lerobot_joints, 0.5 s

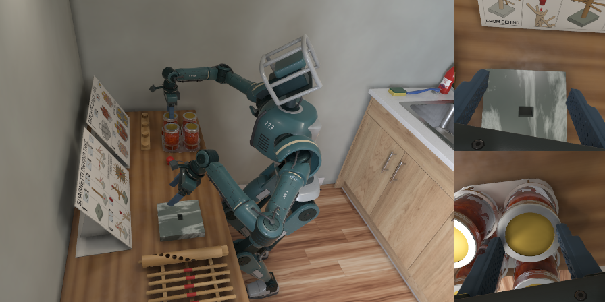R joints 85 62 -77 89 -92 99 19, 486 -377 148, 0 0 -100, 14 -99 0, 57. L joints 74 57 -63 121 -117 85 52, 499 223 186, 55 -7 -83, -11 -99 1, 85. Torso joints 324. Base. Camera 535 1086 1082, -19 -76 -62, -98 16 10
{"right_j1.pos": 85.2, "right_j2.pos": 61.9, "right_j3.pos": -76.7, "right_j4.pos": 89.4, "right_j5.pos": -92.4, "right_j6.pos": 99.1, "right_j7.pos": 18.7, "right_grip.pos": 52, "left_j1.pos": 74.1, "left_j2.pos": 57.3, "left_j3.pos": -63.2, "left_j4.pos": 120.5, "left_j5.pos": -117.4, "left_j6.pos": 85.1, "left_j7.pos": 52.1, "left_grip.pos": 77, "t1.pos": 324.1, "forward.pos": 0.0, "left.pos": 0.0, "turn_left.pos": 0.0}

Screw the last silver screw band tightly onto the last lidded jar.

{"right_j1.pos": 83.0, "right_j2.pos": 61.8, "right_j3.pos": -76.4, "right_j4.pos": 89.1, "right_j5.pos": -93.6, "right_j6.pos": 97.8, "right_j7.pos": 21.7, "right_grip.pos": 52, "left_j1.pos": 74.1, "left_j2.pos": 57.1, "left_j3.pos": -63.3, "left_j4.pos": 120.3, "left_j5.pos": -117.4, "left_j6.pos": 85.1, "left_j7.pos": 52.0, "left_grip.pos": 77, "t1.pos": 323.9, "forward.pos": 0.0, "left.pos": 0.0, "turn_left.pos": 0.0}
